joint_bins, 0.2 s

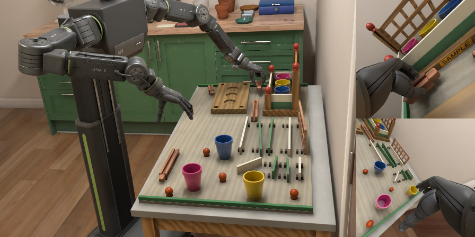R joints 110 75 -123 114 92 -39 -4, 482 -278 320, 0 0 -100, 77 64 0, 81, tips 13 -10 103, 18 89 104, 3 90 105, -11 90 102, -24 88 86. L joints 49 69 -123 46 81 26 43, 390 670 66, 19 7 -98, -93 -31 -20, 23, tips 14 -20 106, 18 -56 107, 3 -55 108, -8 -33 55, -18 -33 50. Torso joints 848. Base. Camera 1189 -1333 910, -50 76 -43, 86 51 -10

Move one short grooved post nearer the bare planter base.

128 127 128 127 128 128 128 255 128 128 128 128 128 128 128 128 128 128 128 128 128 128 128 134 136 131 138 124 122 124 25 128 128 128 128 128 128 128 128 128 128 128 128 128 128 128 128 128 128 128
